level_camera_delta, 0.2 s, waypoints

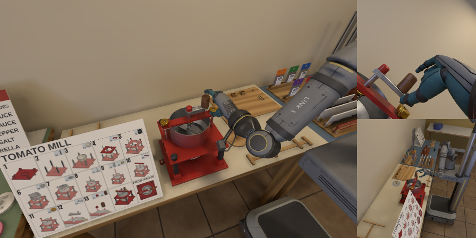R 82 345 444, -35 54 76, -23 -84 49, 42, tips 13 2 105, 13 76 106, 6 36 62. Base. Camera 1409, -4 68 73, 100 6 0

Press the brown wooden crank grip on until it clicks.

R503510492524500512501t500500500i500500500m500500500 B500500500
